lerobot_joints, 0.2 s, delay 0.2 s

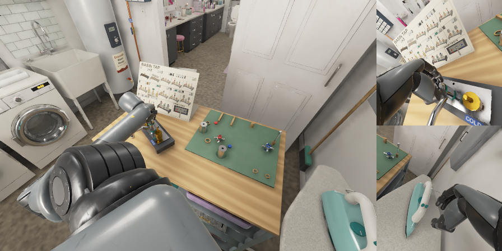R joints 12 46 -12 130 37 -87 30, 526 -238 1109, 0 0 -100, 98 18 0, 34, tips 17 21 123, 26 72 125, 6 72 125, -15 72 121. L joints -40 36 36 118 31 -63 33, 282 647 1005, 1 3 -100, -67 -74 -3, 21, tips 18 -30 123, 25 -65 124, 6 -70 124, -13 -41 61. Torso joints 788. Base. Head 54 45. Camera 98 65 1546, 42 57 -71, 81 -59 0
{"right_j1.pos": 12.1, "right_j2.pos": 46.1, "right_j3.pos": -12.1, "right_j4.pos": 130.3, "right_j5.pos": 36.8, "right_j6.pos": -86.6, "right_j7.pos": 29.8, "right_grip.pos": 36, "right_thumb_x.pos": 16.6, "right_thumb_y.pos": 21.5, "right_thumb_z.pos": 123.4, "right_index_x.pos": 25.8, "right_index_y.pos": 72.1, "right_index_z.pos": 124.8, "right_middle_x.pos": 5.6, "right_middle_y.pos": 72.0, "right_middle_z.pos": 124.5, "right_ring_x.pos": -14.9, "right_ring_y.pos": 72.4, "right_ring_z.pos": 121.0, "left_j1.pos": -39.9, "left_j2.pos": 35.6, "left_j3.pos": 35.6, "left_j4.pos": 118.2, "left_j5.pos": 30.6, "left_j6.pos": -63.0, "left_j7.pos": 33.0, "left_grip.pos": 22, "left_thumb_x.pos": 18.0, "left_thumb_y.pos": -30.0, "left_thumb_z.pos": 122.8, "left_index_x.pos": 25.2, "left_index_y.pos": -65.5, "left_index_z.pos": 124.3, "left_middle_x.pos": 5.6, "left_middle_y.pos": -70.2, "left_middle_z.pos": 124.0, "left_ring_x.pos": -13.3, "left_ring_y.pos": -40.6, "left_ring_z.pos": 61.2, "t1.pos": 788.3, "forward.pos": 0.0, "left.pos": 0.0, "turn_left.pos": 0.0, "pan.pos": 53.8, "tilt.pos": 45.1}

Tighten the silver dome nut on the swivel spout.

{"right_j1.pos": 12.3, "right_j2.pos": 46.1, "right_j3.pos": -12.3, "right_j4.pos": 130.2, "right_j5.pos": 36.6, "right_j6.pos": -86.6, "right_j7.pos": 29.9, "right_grip.pos": 36, "right_thumb_x.pos": 16.7, "right_thumb_y.pos": 21.2, "right_thumb_z.pos": 123.7, "right_index_x.pos": 25.9, "right_index_y.pos": 72.5, "right_index_z.pos": 124.8, "right_middle_x.pos": 5.6, "right_middle_y.pos": 72.2, "right_middle_z.pos": 124.1, "right_ring_x.pos": -15.0, "right_ring_y.pos": 72.5, "right_ring_z.pos": 121.0, "left_j1.pos": -47.3, "left_j2.pos": 49.3, "left_j3.pos": 43.7, "left_j4.pos": 105.9, "left_j5.pos": 83.6, "left_j6.pos": -55.9, "left_j7.pos": -29.2, "left_grip.pos": 7, "left_thumb_x.pos": 17.0, "left_thumb_y.pos": -42.1, "left_thumb_z.pos": 118.9, "left_index_x.pos": 24.2, "left_index_y.pos": -58.6, "left_index_z.pos": 122.3, "left_middle_x.pos": 5.6, "left_middle_y.pos": -63.3, "left_middle_z.pos": 121.9, "left_ring_x.pos": -13.3, "left_ring_y.pos": -41.6, "left_ring_z.pos": 57.7, "t1.pos": 788.3, "forward.pos": 0.0, "left.pos": 0.0, "turn_left.pos": 0.0, "pan.pos": 53.9, "tilt.pos": 45.1}
